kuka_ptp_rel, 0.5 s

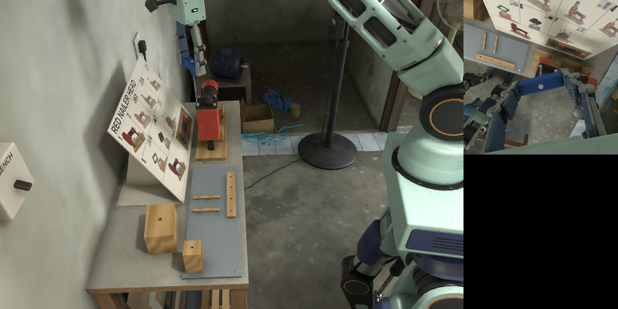R joints 16 46 -18 57 13 79 -76, 598 -268 330, 0 -1 -100, 71 -71 0, 75. Torso joints 438. Base. Camera 293 633 783, 17 -75 -64, -98 -19 -4

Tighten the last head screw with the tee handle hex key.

PTP_REL {A1 5.18, A2 -0.96, A3 10.91, A4 0.45, A5 -8.06, A6 -0.92, A7 -59.33}
GRIP(65.0)
